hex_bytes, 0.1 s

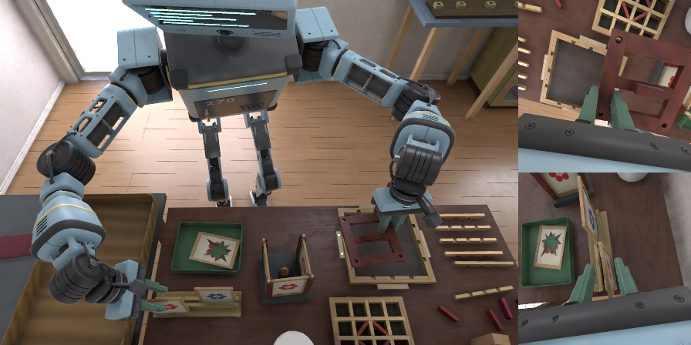R -239 773 198, 52 85 4, 7 0 -100, 32. L 309 704 350, 1 99 -14, -99 -1 -11, 21. Base. Camera 924, -1 81 59, 100 1 0

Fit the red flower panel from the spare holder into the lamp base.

7F27FE827800800800B66800800800800800800FFF800800800
